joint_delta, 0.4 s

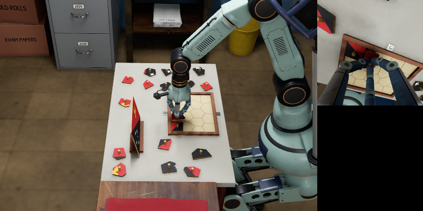R joints 1 5 120 1 40 97, 398 -6 40, 0 1 -100, -15 -99 0, 4, tips 0 -11 146, 8 5 146, -9 5 146. Torso joints 22. Base. Camera 486 1253 1178, -1 -75 -66, -100 0 1

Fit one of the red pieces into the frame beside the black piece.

R499503502497494505496t500512494i485491490m514492491 B500500500
